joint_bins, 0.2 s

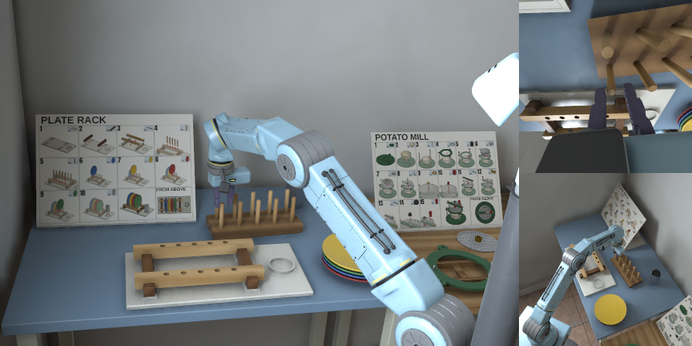R joints 8 52 -14 54 -14 89 -16, 703 -164 954, 0 0 -100, -51 -86 0, 23. Torso joints 467. Camera -153 886 1638, 52 -75 -40, -80 -59 6

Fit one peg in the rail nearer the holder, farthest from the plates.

129 131 129 135 133 115 132 83 128
